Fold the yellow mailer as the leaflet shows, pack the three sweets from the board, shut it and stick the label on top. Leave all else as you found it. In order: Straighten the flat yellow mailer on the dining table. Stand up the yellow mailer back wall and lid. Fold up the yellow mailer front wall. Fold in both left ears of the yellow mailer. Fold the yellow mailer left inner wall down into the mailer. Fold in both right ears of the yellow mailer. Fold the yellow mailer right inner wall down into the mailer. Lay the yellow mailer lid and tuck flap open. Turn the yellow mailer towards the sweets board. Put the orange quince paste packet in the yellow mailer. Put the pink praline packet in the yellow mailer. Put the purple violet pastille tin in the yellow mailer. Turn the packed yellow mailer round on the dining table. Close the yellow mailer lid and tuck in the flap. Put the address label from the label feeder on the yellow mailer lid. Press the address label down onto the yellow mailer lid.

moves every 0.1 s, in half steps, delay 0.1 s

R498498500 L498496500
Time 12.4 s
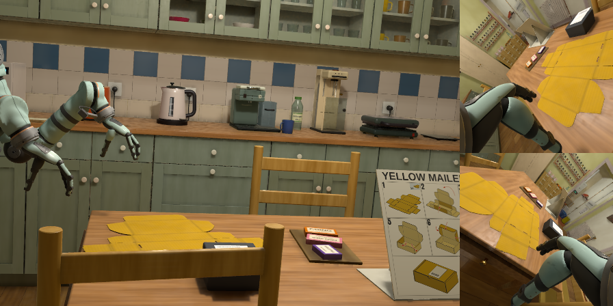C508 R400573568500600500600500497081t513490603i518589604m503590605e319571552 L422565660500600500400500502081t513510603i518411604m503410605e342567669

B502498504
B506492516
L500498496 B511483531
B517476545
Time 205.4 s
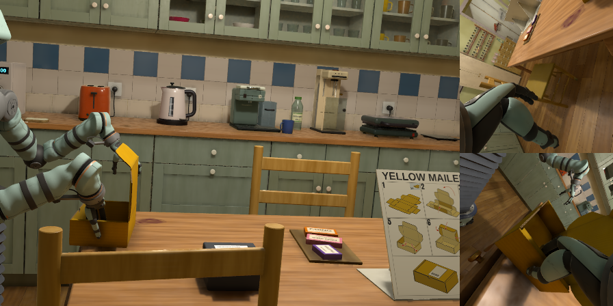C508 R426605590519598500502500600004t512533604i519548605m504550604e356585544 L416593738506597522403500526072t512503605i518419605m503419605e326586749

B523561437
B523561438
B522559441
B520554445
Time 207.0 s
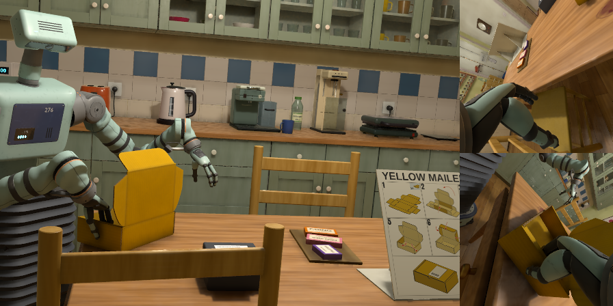C508 R426605589517598491548500588004t514532604i517548605m504549604e344585582 L486593725515597517426500568072t512503605i518419605m503419605e413586777

B502551436
B503555430
B503557427
B503559425
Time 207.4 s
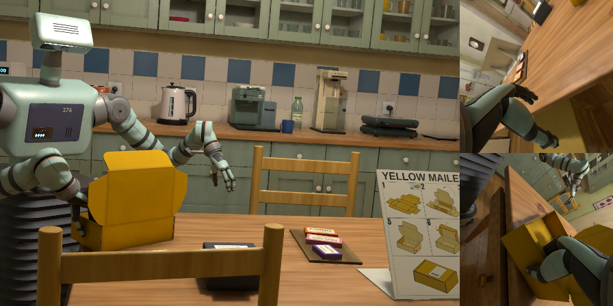C508 R417605589515598488565500576003t515533603i516549605m504548604e335585598 L503593710518597513442500581072t512503605i518419605m503419605e441586776

B504559425
B503557428
B503553432
Rt503527486i500479490 B502549438
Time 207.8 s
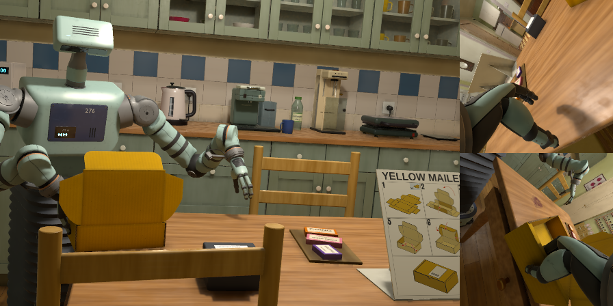C508 R407605592511598485581500559003t516533603i516550605m504547604e329585619 L519594690520598509462500592072t512503605i518419605m503419605e474586768

B502543446
B501535455
B501527465
B500519476
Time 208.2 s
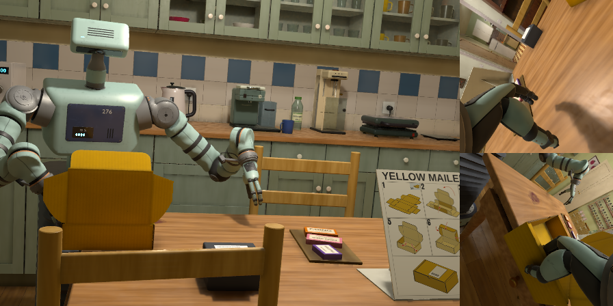C508 R401605595509598483589500546003t517533604i518549605m504547604e328585635 L527594674521598505477500597072t512503605i518419605m503419605e496586757

B500510488
B500506495
Rt501527485i498480491m500492496 B500511495
B500523489
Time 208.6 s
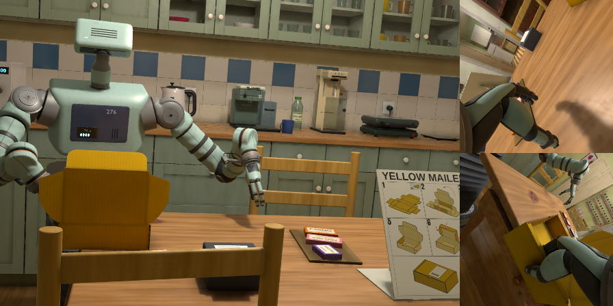C508 R399605596508598483591500542003t517533604i518549605m504547604e328585640 L528593670522597505480500598072t512503605i518419605m503419605e502586753

B501536483
B501546479
Ri495482491 B501553475
B501559472
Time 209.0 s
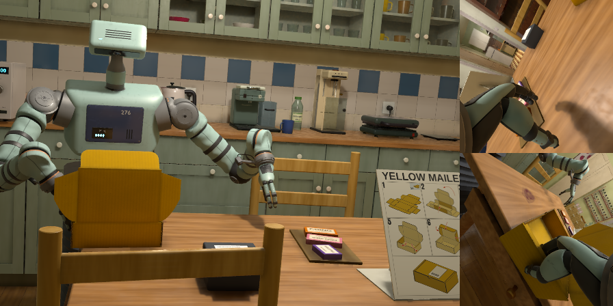C508 R408605600507598482593500537003t517532604i522549605m504548604e338585647 L540594668522597503486500599072t512503605i518419605m503419605e516586752

B502562470
Ri493486493 B502562470
B502561471
B501557473
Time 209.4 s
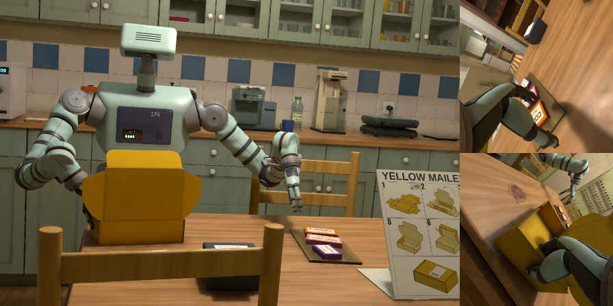C508 R421605607506598482596500528004t515532604i521548605m504549604e355585660 L559594662522597501495500600072t512503605i518419605m503419605e543586748

Rt504528485i498482492m500490495 B501551476
B501542480
Ri500480490 B501532484
Ri503478490 B500520490
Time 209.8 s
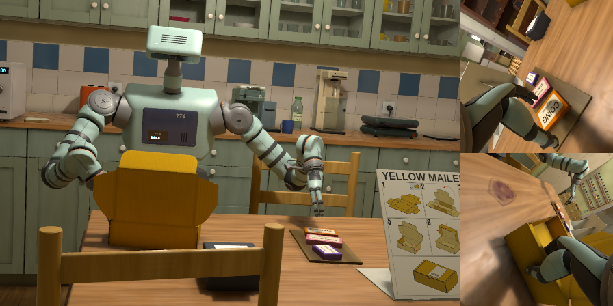C508 R433605611504598481598500522002t515533603i513549605m504547604e371585669 L574594656522598500502500600072t512503605i518419605m503419605e565586743

B500508496
Rt499526486i499478490m500494497
hold
hold
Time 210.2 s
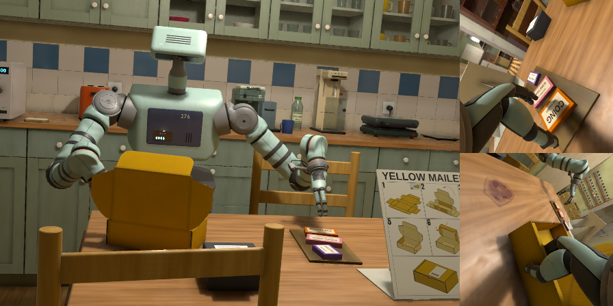C508 R433605612504598481598500520002t518533603i518550606m504546604e375585671 L575593655522597499504500600072t512503605i518419605m503419605e570586741

hold
Rt497526486i497479490
hold
hold
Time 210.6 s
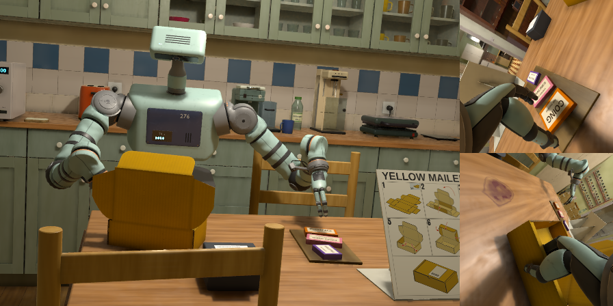C508 R434605612504598481598500520002t519533603i519550606m504546604e375585671 L576594655522598499503500600072t512503605i518419605m503419605e570586742

L498518488
L501540474500502500500
L501544476
L500536486
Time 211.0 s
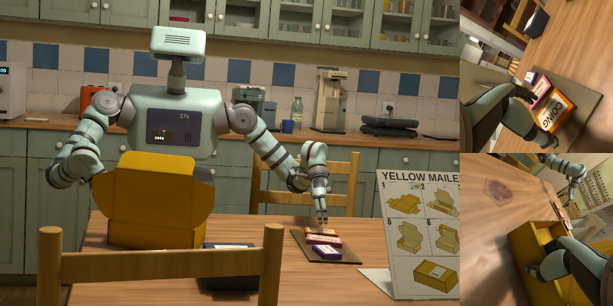C508 R434605612504598481598500520002t518533603i518550606m504546604e375585671 L576600651522598500504500600072t512503605i518419605m503419605e568588740

Rt496526486 L498526496498500498500
L498520500
L498518502
L498514502
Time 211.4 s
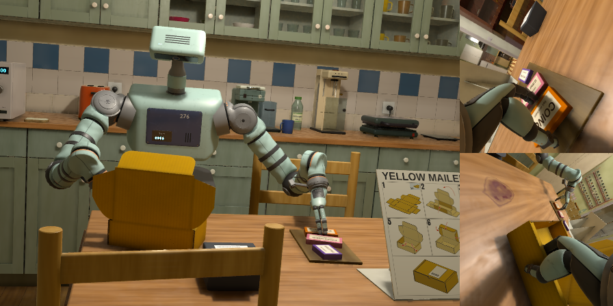C508 R434605612504598481598500520002t518533603i518550606m504546604e375585671 L576606649523597499504500600072t512503605i518419605m503419605e565591740

L500506502e492508496
L500500502e494506494
hold
Lt500497500i500502500m500503500
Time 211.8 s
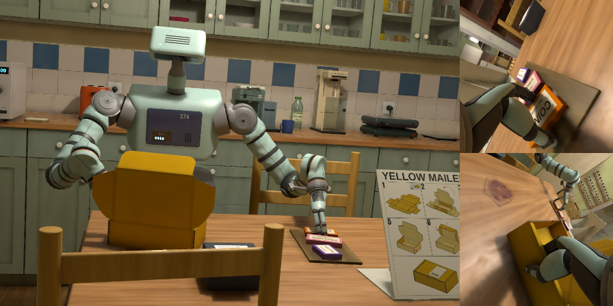C508 R434605612504598481598500520002t518533603i518550606m504546604e375585671 L576608649523597499504500600071t512503605i518419605m503419605e563593740

Rt495526486m500495497 Lm500502500
L498496500t501492501i500505501m500503500
Lt500499500i500501500m500501500
hold
Lt500500499i500500499m500503500
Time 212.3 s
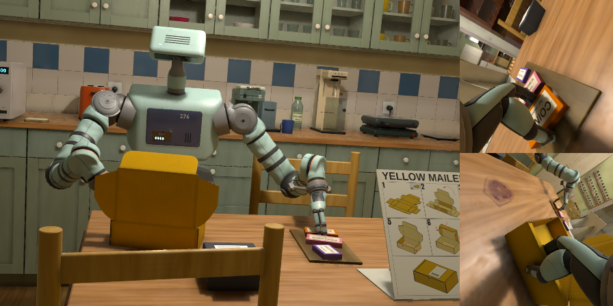C508 R434605612504598481598500520003t516533603i518550606m503547604e375585671 L576608649523597499504500600064t513498605i518422606m503421605e563593740

Lt500499500i500499500m500501500
L498496500t500493500i500503500m500503500
Lt500499500i500502500m500501500
Lt500501500
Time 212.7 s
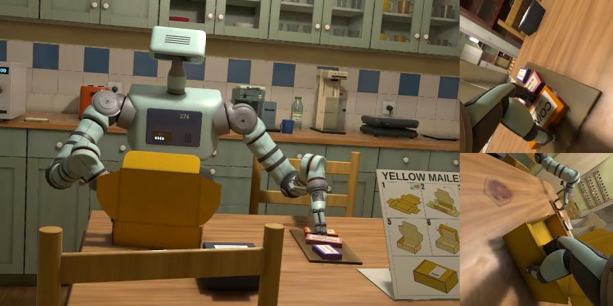C508 R434605612504598481598500520003t515533603i518550606m503548604e375585671 L576608649523597499504500600060t513495605i518423606m503424605e563593740

Lt500500499i500501500m500503500
Lt500498500i500501500m500501500
Lt500492500i500504500m500502500
L500496500t500487500i500508500m500504500
Rt497525487m500492497 Lt500501500i500500499m500503500
Lt500497500i500502500m500501500
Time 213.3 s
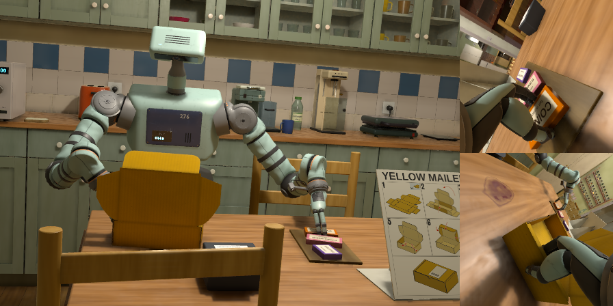C508 R434605612504598481598500520003t515533603i518550606m503548604e375585671 L576608649523597499504500600054t513492605i518426605m503426605e563593740

L498496500t500492500i500505500m500503500
Lt501485499i500509501m500504500
hold
Lt501485499i499509500m500505500
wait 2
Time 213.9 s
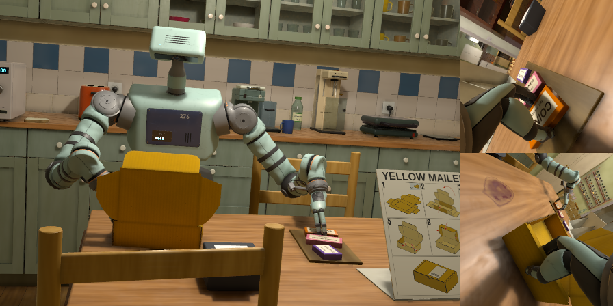C508 R434605612504598481598500520003t515533604i518549606m502547604e375585671 L576608649523597499504500600052t513492605i518427606m503426605e563593739

Lm500505499
L498496500
L498490500
L500482502
L500470502
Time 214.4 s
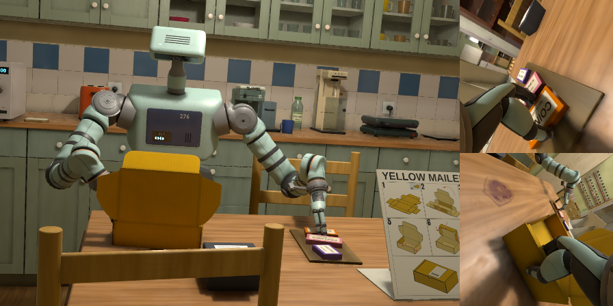C508 R434605612504598481598500520003t515533604i518549606m502547604e375585671 L576608648523597499504500600052t513492605i517427606m503427605e563593739

L498460502
L498452502
L498448502
L498462502
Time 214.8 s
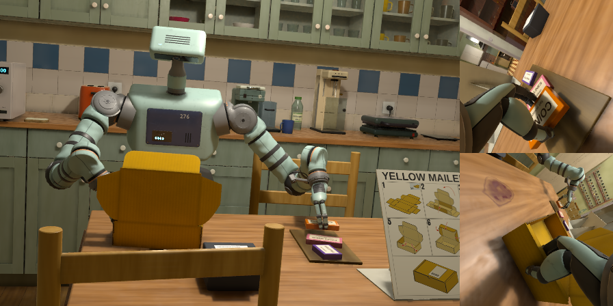C508 R434605612504598481598500520003t515533604i518549606m502547604e375585671 L576600648523597499504500600052t513492605i517427606m503427605e567589737

L500482502
hold
hold
L498496502
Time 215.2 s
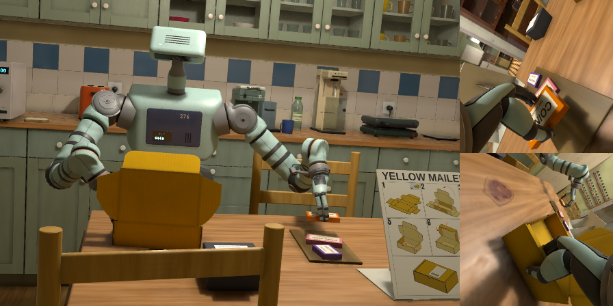C508 R434605612504598481598500520003t515533604i518549606m502547604e375585671 L576596648523597499504500600052t513492605i517427606m503427605e569587736

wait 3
L462492493500516500500e492506486
L426486484498532498500e491506476
L415484480498536496500e493502470
L413484478498536498500e493502466
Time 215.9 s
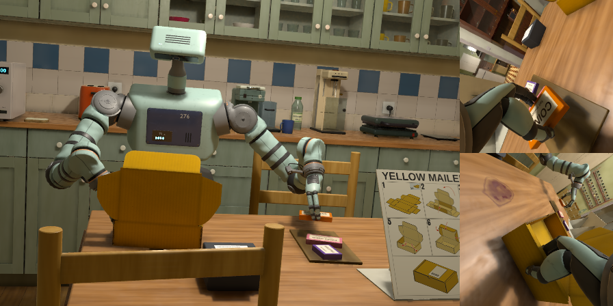C508 R434605612504598481598500520003t514533604i518549606m502547604e375585671 L566594646523597495519501598052t513492605i517427606m503427605e568588732

L409482477496536500500e493500460
L405482477496536498500t500486499i500509500e491500454
L403482475498536498500e485500446
L401480475498536500500e482498441
